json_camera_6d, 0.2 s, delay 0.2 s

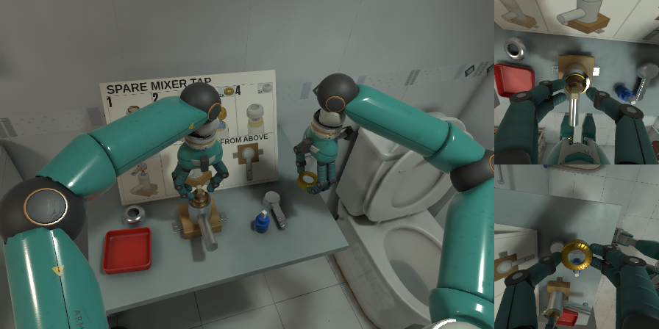R 141 31 805, -9 68 73, 47 68 -57, 39, tips 0 -30 145, 12 27 146, -12 27 146. L -104 54 778, -10 68 72, 95 -16 28, 30, tips 0 23 145, 12 -24 146, -12 -24 146. Camera 1583, 9 -68 -73
{"right": {"position": [0.141, 0.031, 0.805], "rotation": [0.880, -0.289, 0.377, 0.466, 0.677, -0.570], "gripper": 0.039, "thumb": [0.000, -0.030, 0.145], "index": [0.012, 0.027, 0.146], "middle": [-0.012, 0.027, 0.146]}, "left": {"position": [-0.104, 0.054, 0.778], "rotation": [-0.305, -0.712, 0.632, 0.947, -0.161, 0.277], "gripper": 0.030, "thumb": [0.000, 0.023, 0.145], "index": [0.012, -0.024, 0.146], "middle": [-0.012, -0.024, 0.146]}}

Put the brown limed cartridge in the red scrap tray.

{"right": {"position": [0.182, 0.074, 0.861], "rotation": [0.923, -0.219, 0.317, 0.375, 0.702, -0.605], "gripper": 0.024, "thumb": [0.000, -0.003, 0.136], "index": [0.012, 0.007, 0.140], "middle": [-0.012, 0.005, 0.139]}, "left": {"position": [-0.105, 0.062, 0.787], "rotation": [-0.313, -0.711, 0.629, 0.945, -0.167, 0.281], "gripper": 0.009, "thumb": [0.000, 0.006, 0.140], "index": [0.012, -0.009, 0.143], "middle": [-0.012, -0.010, 0.142]}}
